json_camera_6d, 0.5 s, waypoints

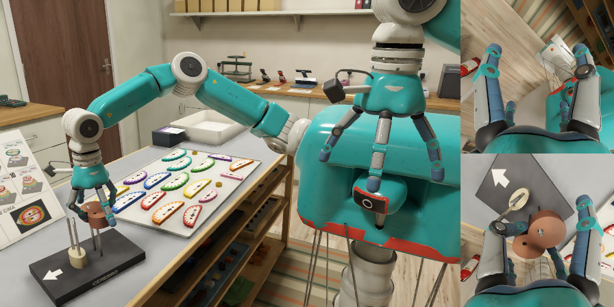R -325 138 795, -1 94 35, 67 -25 70, 46, tips 0 -28 122, 77 0 121, 0 32 123, -81 0 120. L 207 14 463, -1 94 35, -90 -16 41, 126, tips 0 73 123, 73 0 123, 0 -73 123, -73 0 123. Base. Camera 550, 1 -94 -35
{"right": {"position": [-0.325, 0.138, 0.795], "rotation": [-0.743, -0.241, 0.624, 0.669, -0.253, 0.699], "gripper": 0.046, "thumb": [0.000, -0.028, 0.122], "index": [0.077, 0.000, 0.121], "middle": [0.000, 0.032, 0.123], "ring": [-0.081, 0.000, 0.120]}, "left": {"position": [0.207, 0.014, 0.463], "rotation": [-0.443, 0.308, -0.842, -0.897, -0.162, 0.412], "gripper": 0.126, "thumb": [0.000, 0.073, 0.123], "index": [0.073, 0.000, 0.123], "middle": [0.000, -0.073, 0.123], "ring": [-0.073, 0.000, 0.123]}, "base": [0.000, 0.000, 0.000]}

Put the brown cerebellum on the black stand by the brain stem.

{"right": {"position": [-0.326, 0.187, 0.813], "rotation": [-0.743, -0.241, 0.624, 0.669, -0.252, 0.699], "gripper": 0.032, "thumb": [0.000, 0.001, 0.105], "index": [0.076, 0.000, 0.122], "middle": [0.000, -0.011, 0.095], "ring": [-0.085, 0.000, 0.117]}, "left": {"position": [0.207, 0.014, 0.463], "rotation": [-0.442, 0.307, -0.843, -0.897, -0.160, 0.412], "gripper": 0.126, "thumb": [0.000, 0.073, 0.123], "index": [0.073, 0.000, 0.123], "middle": [0.000, -0.073, 0.123], "ring": [-0.073, 0.000, 0.123]}, "base": [0.000, 0.000, 0.000]}
